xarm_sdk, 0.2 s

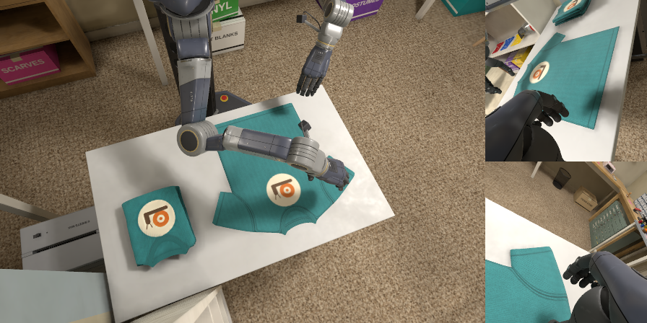R 580 -283 97, 3 -3 -100, 84 54 0, 62, tips 15 11 125, 21 88 126, 4 88 125, -12 89 121, -28 91 109. L 376 11 101, 0 0 -100, -9 100 0, 69, tips 15 -5 125, 21 -89 125, 4 -90 125, -12 -89 121, -28 -90 109. Base. Camera 478 -675 922, -16 35 -92, 87 50 4
right.set_servo_cartesian([580.0, -283.1, 97.4, 179.7, 2.3, 123.0])
right.set_gripper_position(549)
right.move_thumb(15.2, 10.9, 124.6)
right.move_index(20.8, 87.6, 125.7)
right.move_middle(4.2, 88.1, 125.2)
right.move_ring(-12.1, 89.3, 121.5)
right.move_little(-28.1, 90.9, 108.7)
left.set_servo_cartesian([375.7, 10.8, 101.1, 179.8, -0.1, -174.9])
left.set_gripper_position(613)
left.move_thumb(15.2, -5.2, 124.5)
left.move_index(20.8, -89.3, 125.4)
left.move_middle(3.8, -89.7, 125.2)
left.move_ring(-12.1, -89.4, 121.4)
left.move_little(-27.6, -90.4, 108.8)
base.move(0.0, 0.0, 0.0)

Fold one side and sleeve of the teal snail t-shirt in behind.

right.set_servo_cartesian([588.9, -292.3, 90.9, 179.7, 3.0, 126.0])
right.set_gripper_position(521)
right.move_thumb(15.2, 10.8, 124.5)
right.move_index(20.8, 86.2, 125.7)
right.move_middle(4.2, 86.3, 125.2)
right.move_ring(-12.1, 87.6, 121.5)
right.move_little(-27.1, 88.9, 108.7)
left.set_servo_cartesian([368.7, -7.0, 94.1, 180.0, -0.1, -182.9])
left.set_gripper_position(563)
left.move_thumb(15.2, -10.0, 124.5)
left.move_index(20.8, -85.6, 125.4)
left.move_middle(4.1, -86.5, 125.2)
left.move_ring(-12.1, -86.9, 121.4)
left.move_little(-27.5, -89.5, 109.0)
